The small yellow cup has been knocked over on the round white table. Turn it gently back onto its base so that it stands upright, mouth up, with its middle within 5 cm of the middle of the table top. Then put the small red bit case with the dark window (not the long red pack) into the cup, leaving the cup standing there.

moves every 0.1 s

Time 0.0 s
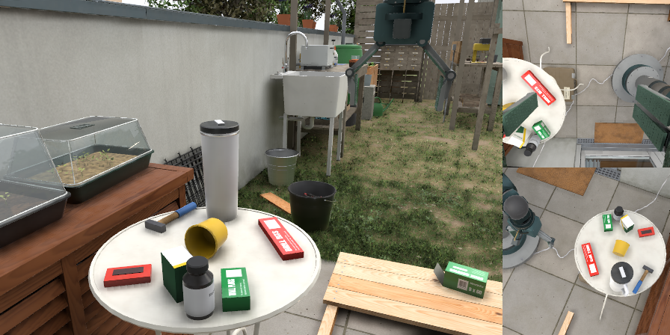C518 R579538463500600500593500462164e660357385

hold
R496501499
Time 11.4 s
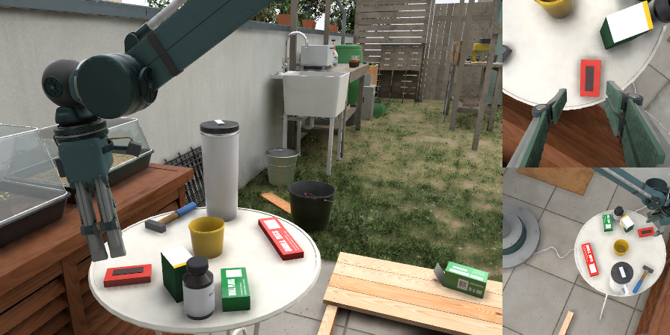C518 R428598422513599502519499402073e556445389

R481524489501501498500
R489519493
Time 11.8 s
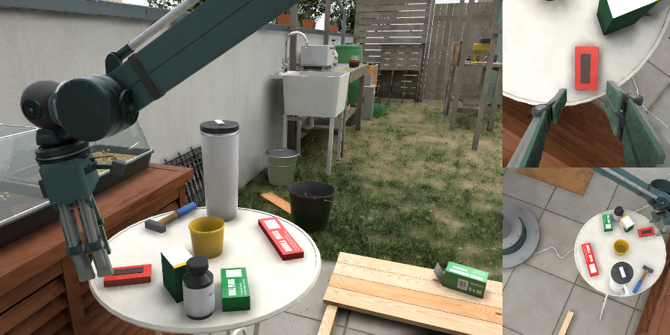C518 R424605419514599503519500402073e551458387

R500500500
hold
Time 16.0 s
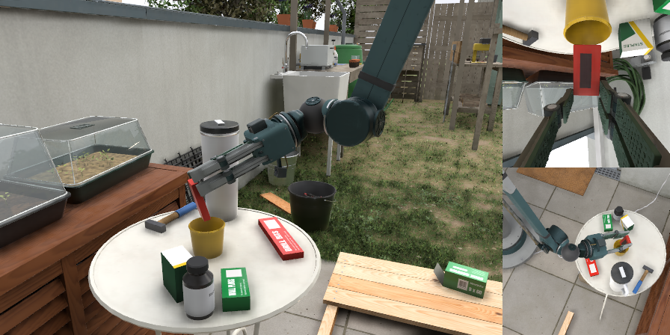C518 R473574450414538466534492406047e593416433

R500501500
R501504500
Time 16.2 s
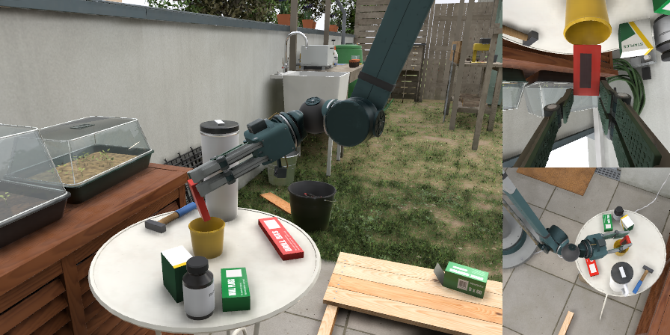C518 R473574450414538466534492406047e593416433

R501509500
R501516500
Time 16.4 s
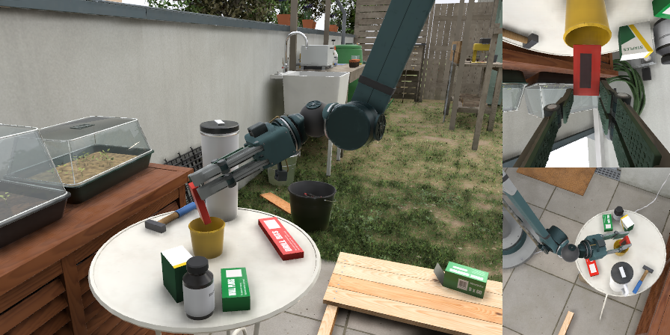C518 R473576450414537466534492406047e593418433

R502522500500500501500
R502526500
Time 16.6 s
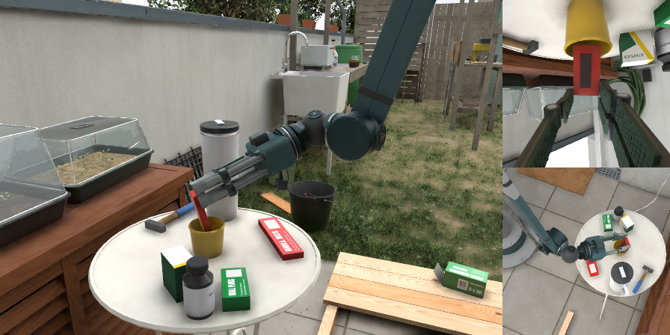C518 R473581450413536466533492406047e590422435

R502526500
R502523500
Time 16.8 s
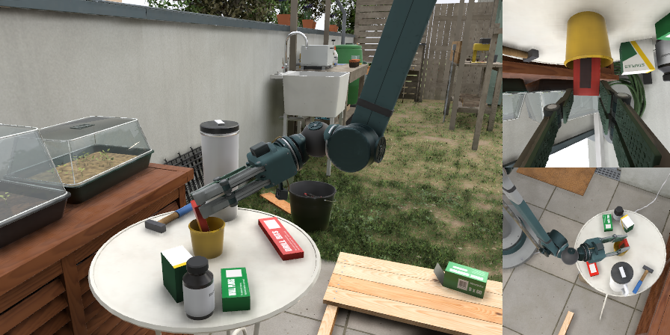C518 R474587450413536466533492406047e588428437

R502519500500500499500
R501512500
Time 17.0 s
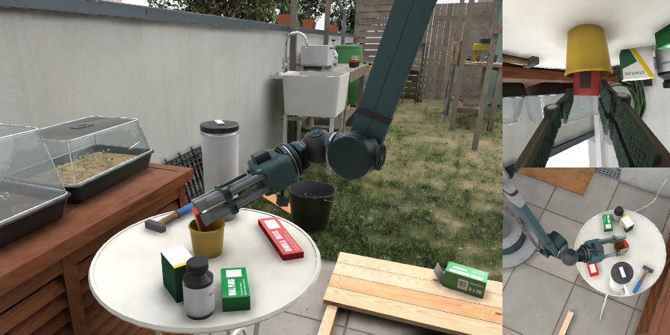C518 R474592450413536466533492406047e587432439

R501507500500500499515
hold
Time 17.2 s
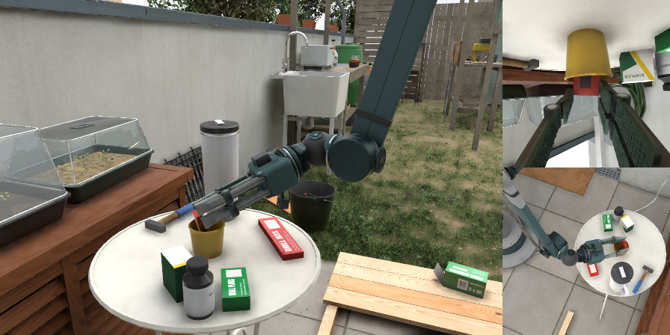C518 R475593450413536466533492406047e586433439

hold
hold
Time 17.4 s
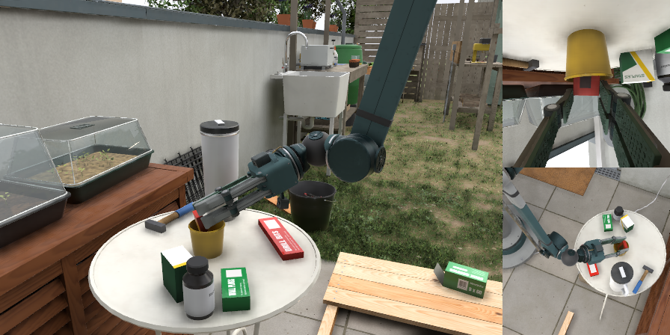C518 R475593450413536466533492406048e586433439

hold
hold
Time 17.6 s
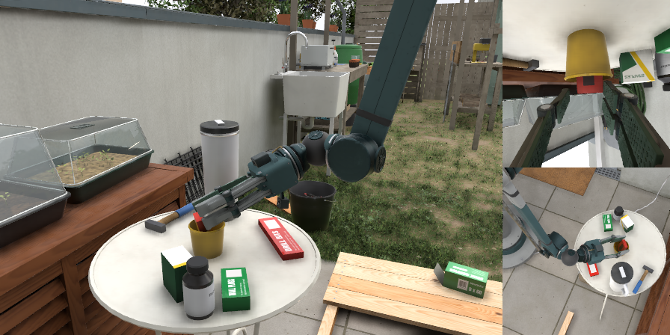C518 R475593450413536466533492406062e586433439

hold
hold
R501496501500500499500
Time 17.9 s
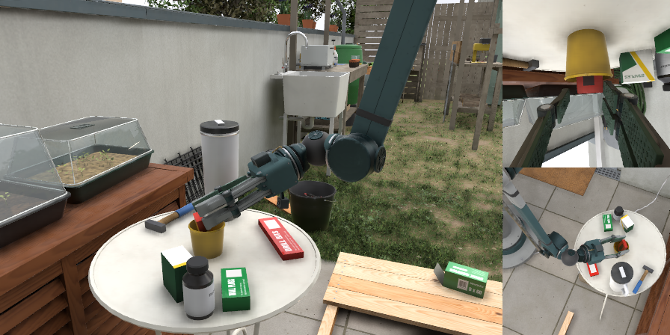C518 R475593450413537466533492406063e586433439

R502492501501501498500
R505486502502502495500
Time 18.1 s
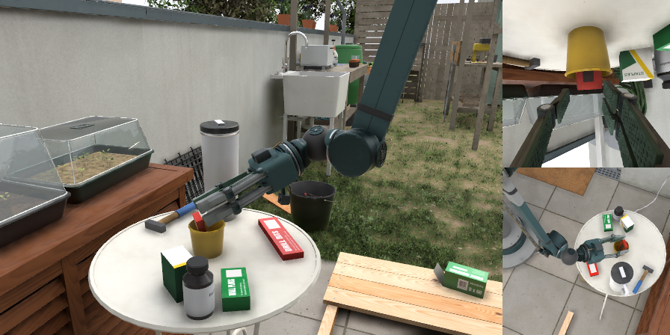C518 R475590450414539467532492406063e587430438

R506481502503503493507
R509476503504504491500
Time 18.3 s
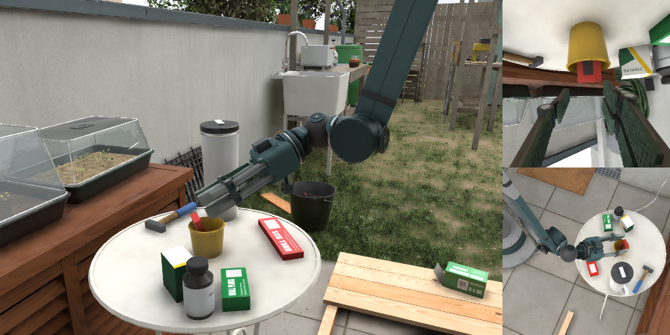C518 R477587451415543469531492405063e590423435

R510474504504505488516
R511473504505506487500
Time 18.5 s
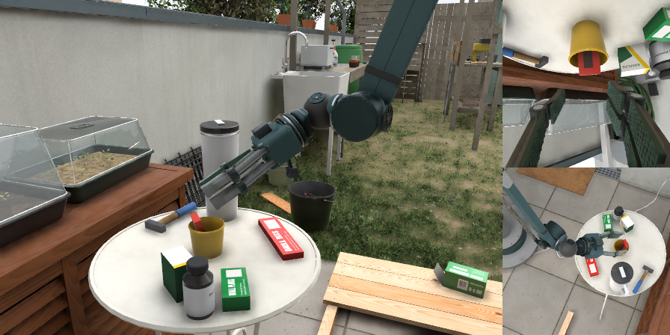C518 R479581452419552473527493404079e595412430

R511475504506507486510
R511475504506507486500
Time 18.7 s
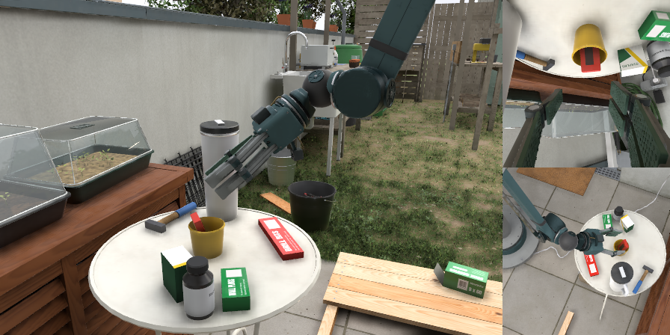C518 R482574453425564481520495402089e600402423

R511475504505507487507
R510478504505506488500
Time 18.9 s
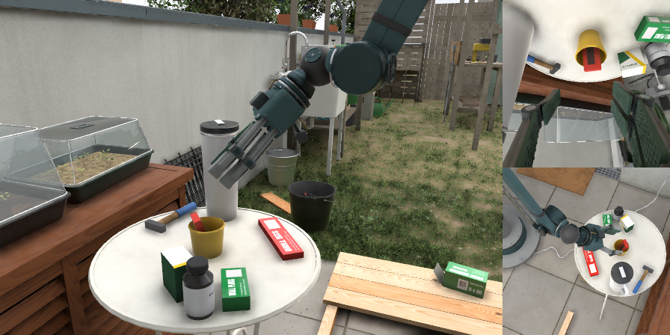C518 R485568454432572487515497401095e605393416

R508482503505505490503
R505487501504504493500
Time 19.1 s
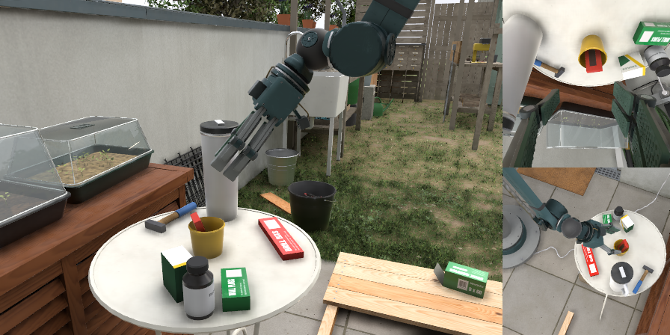C518 R486566455436576490513498401098e609388411

R504491501502503496500
R501496501501502498500
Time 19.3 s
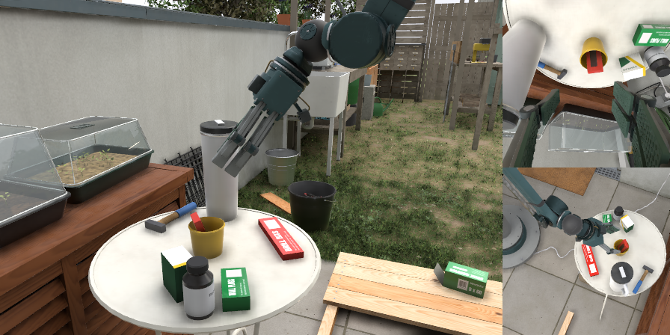C518 R487563455439579493511500401098e611385409

R500499500
hold
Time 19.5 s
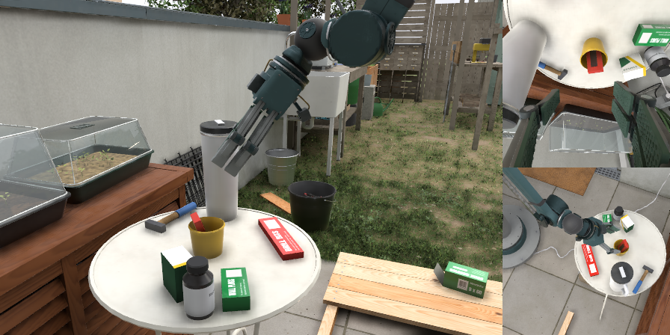C518 R487563455439579494510500401098e611385408

hold
hold
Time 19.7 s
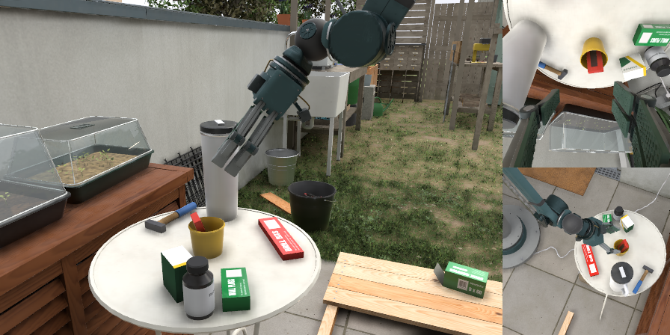C518 R487563455439579494510500401098e611385408

hold
hold
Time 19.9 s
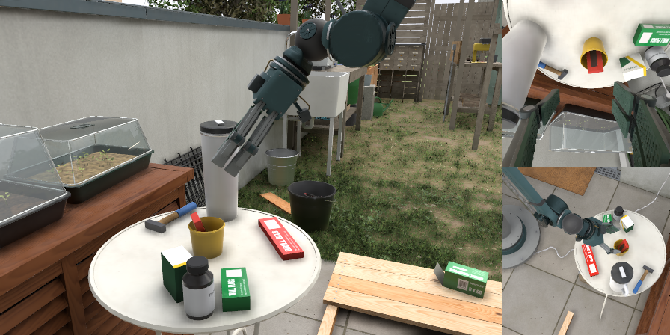C518 R487563455439579494510500401098e611385408

hold
hold
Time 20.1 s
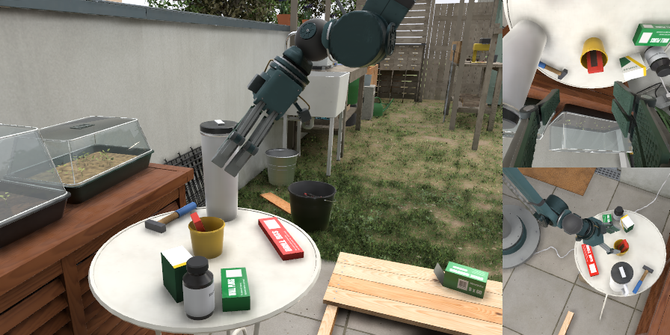C518 R487563455439579494510500401098e611385408

hold
hold
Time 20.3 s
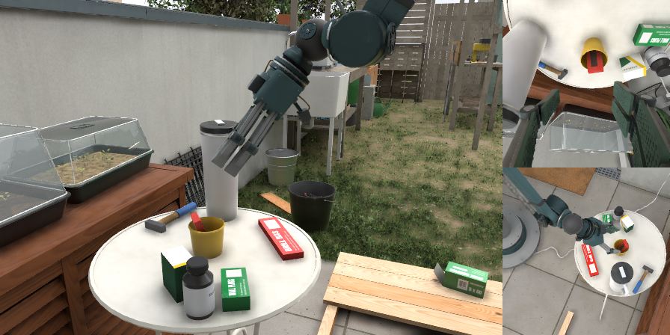C518 R487563455439579494510500401098e611385408

done
